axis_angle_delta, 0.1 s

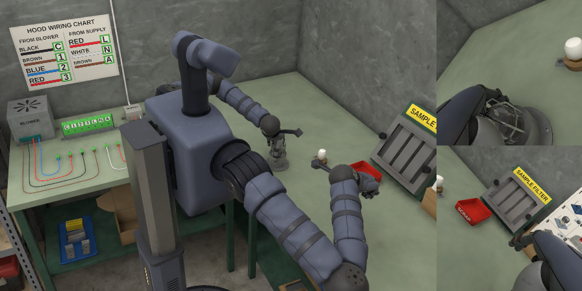R 454 -264 1022, 19 4 -98, 96 20 19, 96, tips 15 -12 123, 23 106 124, 6 106 125, -10 40 74, -21 38 76. L 483 172 916, 0 0 -100, -76 -65 0, 61, tips 16 -10 125, 22 -87 125, 4 -86 125, -12 -78 122, -28 -80 109. Base. Camera -384 -891 1911, 40 71 -57, 86 -51 -3

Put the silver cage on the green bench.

right position: 0.0 0.0 0.0; thumb: 0.0 0.0 0.0; index: 0.0 0.0 0.0; middle: 0.0 0.0 0.0; ring: 0.0 0.0 -0.4; little: 0.0 0.1 -1.4
left position: -0.1 0.0 0.1; rotation: 0.01 0.02 1.00 0.5; gripper: 4.6; thumb: 0.3 -4.7 -1.5; index: -0.2 3.0 -0.5; middle: 0.1 1.8 -0.4; ring: 0.1 0.3 0.0; little: 0.0 0.0 0.0
base: 0.0 0.0 0.0
